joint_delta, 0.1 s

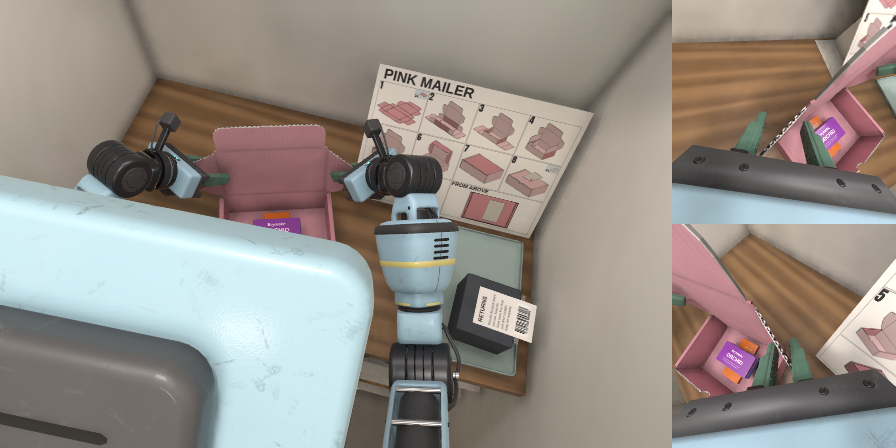R joints 44 14 -10 79 46 -81 -33, 607 -193 154, 45 52 -73, 71 -70 -5, 17. L joints 46 10 -30 85 37 -72 -5, 590 58 154, 50 -48 -73, -63 -77 8, 48. Torso joints 519. Base. Camera 117 -156 915, 44 -4 -90, 5 -100 6

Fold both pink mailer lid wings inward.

R460489498566431528585483 L479489492535425504570460 B500500500
